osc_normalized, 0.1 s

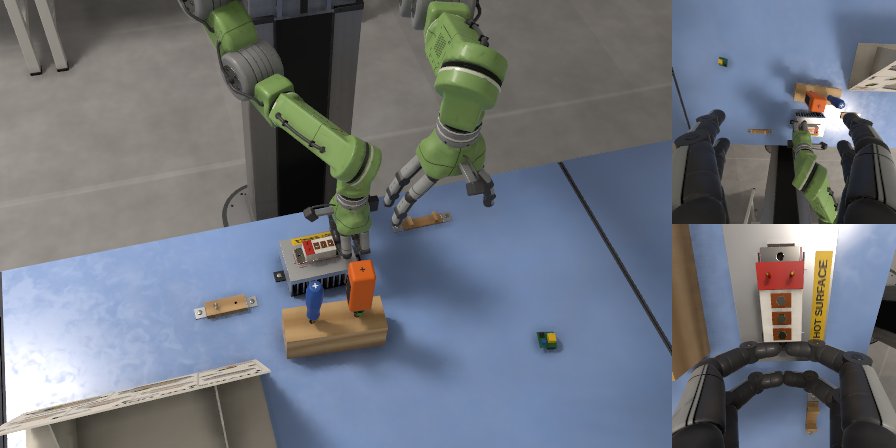R 441 -40 69, 0 0 -100, -100 -1 0, 3, tips 18 -10 131, 18 9 130, -18 6 130, -18 -8 130. L 625 30 419, 0 0 -100, 0 -100 0, 126, tips 18 74 147, 18 -74 147, -18 -74 147, -18 74 147. Base. Camera 1252 -358 1319, -56 20 -81, 28 96 5

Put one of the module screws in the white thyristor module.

[-0.001, 0.004, -0.005, 0.000, 0.000, 0.000, 1.00, 0.000, 0.000, 0.000, 0.000, 0.005, 0.009, 0.000, 0.005, 0.006, 0.000, 0.000, 0.000, 0.000, 0.000, 0.000, 0.000, 0.000, 0.000, -1.00, 0.000, 0.000, 0.000, 0.000, 0.000, 0.000, 0.000, 0.000, 0.000, 0.000, 0.000, 0.000, 0.000, 0.000, 0.000]
